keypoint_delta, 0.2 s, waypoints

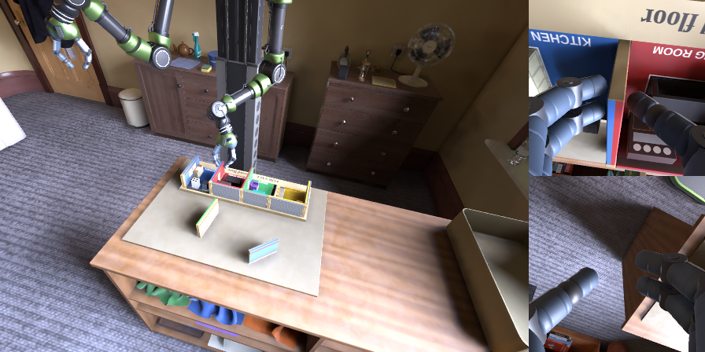R -675 372 963, 0 100 0, 95 0 31, 30, tips 0 -24 146, 12 23 146, -12 23 147. L -134 732 859, -18 92 -34, 96 8 -27, 16, tips 0 17 145, 12 -16 146, -12 -16 147. Base. Camera 825, 6 68 73, 100 -8 0

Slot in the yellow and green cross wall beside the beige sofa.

R500500500504500502496500499t500500500i500500500m500500500 L500497500504500499496499501t500501500i500499500m500499500 B500500500
